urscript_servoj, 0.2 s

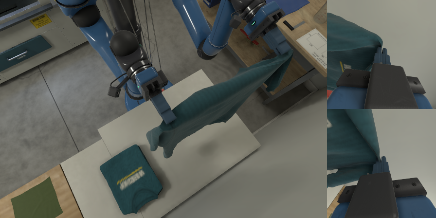R joints -5 62 121 -6 -101 -90, 653 -187 809, 99 -1 -15, 15 0 99, 3. L joints -4 62 120 -3 -101 90, 658 191 811, 99 -1 -15, 15 0 99, 2. Torso joints 818. Base. Camera 742 -258 1243, -25 16 -95, 53 85 0
servoj([-0.0887, 1.0754, 2.1187, -0.1013, -1.7706, -1.5774]) # right
rq_move(248) # right
servoj([-0.0617, 1.0827, 2.1030, -0.0519, -1.7659, 1.5688]) # left
rq_move(248) # left
set_torso([0.818])
set_base([0.000, 0.000, 0.0000])

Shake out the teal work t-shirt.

servoj([-0.0872, 0.8880, 2.1999, -0.0980, -1.7208, -1.5675]) # right
rq_move(255) # right
servoj([-0.0633, 0.8940, 2.1857, -0.0527, -1.7127, 1.5735]) # left
rq_move(255) # left
